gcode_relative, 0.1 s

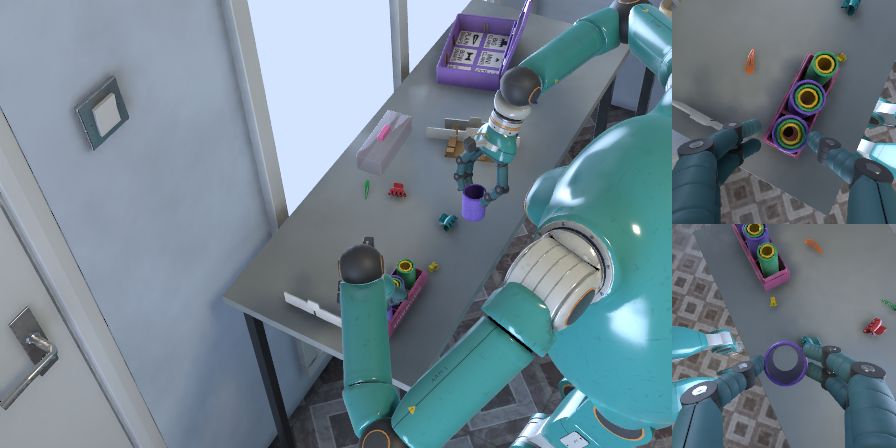R 355 -56 129, 10 39 -92, 97 -24 1, 39, tips 0 -28 145, 12 28 146, -12 29 146. L 363 245 90, 23 -33 -92, -82 -57 0, 48, tips 0 33 145, 12 -32 146, -12 -32 146. Base. Camera -320 936 1396, 49 -45 -75, -74 -67 -9

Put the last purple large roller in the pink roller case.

T1 G91 G1 X3.4 Y22.4 Z2.2 A0.0 B0.0 C0.0 S24.2
T2 G91 G1 X6.1 Y12.5 Z5.3 A-0.4 B-0.3 C4.4 S50.2
